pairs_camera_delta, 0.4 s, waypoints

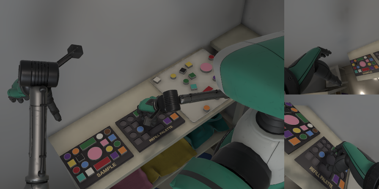R 22 103 1269, 6 63 77, -74 -49 46, 20, tips 15 22 124, 15 72 125, 6 44 73, -10 40 66, -22 39 59. L -250 26 820, 7 64 77, 74 48 -47, 96, tips 15 12 123, 21 -106 124, 4 -106 125, -13 -107 122, -28 -104 102. Base. Camera 1096, -7 -64 -77

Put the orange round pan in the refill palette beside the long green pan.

R: position x=+139 y=-43 z=+22 rotation rx=-2.4 ry=-17.6 rz=-21.3 thumb thumb_x=+0 thumb_y=+1 thumb_z=+0 index index_x=+0 index_y=+0 index_z=+0 middle middle_x=+0 middle_y=+0 middle_z=+1 ring ring_x=+0 ring_y=+0 ring_z=+0 little little_x=+0 little_y=+0 little_z=+0 | L: position x=+1 y=+0 z=+0 rotation rx=+0.0 ry=+0.0 rz=+0.0 | base forward=+0 left=+0 turn_left=+0.0
